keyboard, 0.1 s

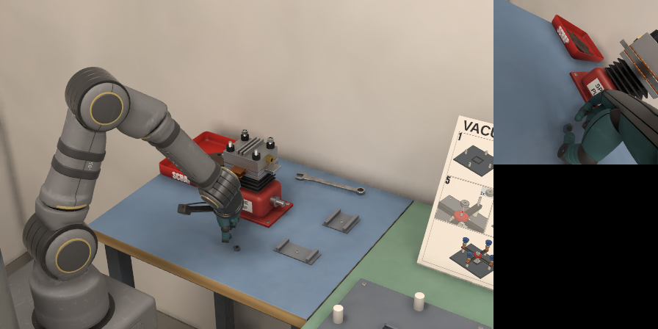R -73 1019 1396, 0 100 0, 19 0 98, 12, tips 15 22 91, 14 57 92, 5 37 62. Camera 1847, -2 52 85, 100 4 0

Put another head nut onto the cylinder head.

> f3 x1
